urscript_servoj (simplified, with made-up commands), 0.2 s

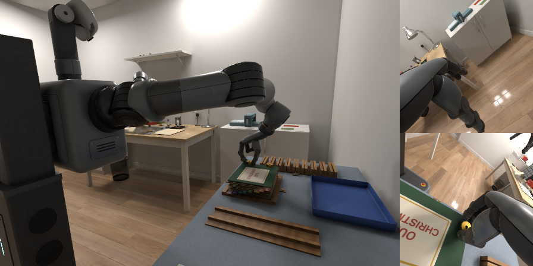R joints 57 93 -66 90 137 -74 -86, 496 -412 69, -2 -1 -100, 5 100 -1, 16, tips 17 29 123, 25 61 124, 6 63 125, -13 42 57. L joints 52 50 -30 116 48 -99 54, 599 154 233, 0 0 -100, -100 0 0, 96, tips 17 13 122, 29 -106 123, 6 -107 125, -18 -107 121. Torso joints 572. Base. Camera -297 -659 348, 84 51 -19, 51 -86 -3
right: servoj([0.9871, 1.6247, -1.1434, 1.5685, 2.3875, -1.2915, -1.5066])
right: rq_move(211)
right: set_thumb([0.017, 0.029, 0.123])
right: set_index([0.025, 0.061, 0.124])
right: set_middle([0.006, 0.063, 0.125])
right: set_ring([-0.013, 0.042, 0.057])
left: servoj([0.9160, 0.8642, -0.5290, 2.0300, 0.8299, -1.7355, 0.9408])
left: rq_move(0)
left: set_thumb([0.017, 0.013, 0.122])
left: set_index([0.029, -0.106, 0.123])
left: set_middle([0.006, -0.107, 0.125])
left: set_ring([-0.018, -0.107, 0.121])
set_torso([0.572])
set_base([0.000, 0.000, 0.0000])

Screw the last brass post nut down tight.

right: servoj([0.9238, 1.7982, -1.1566, 1.7889, 2.3758, -0.9103, -1.1148])
right: rq_move(251)
right: set_thumb([0.019, 0.040, 0.120])
right: set_index([0.025, 0.056, 0.122])
right: set_middle([0.006, 0.056, 0.122])
left: servoj([0.9163, 0.8637, -0.5303, 2.0292, 0.8287, -1.7351, 0.9409])
set_base([0.000, 0.000, 0.0001])
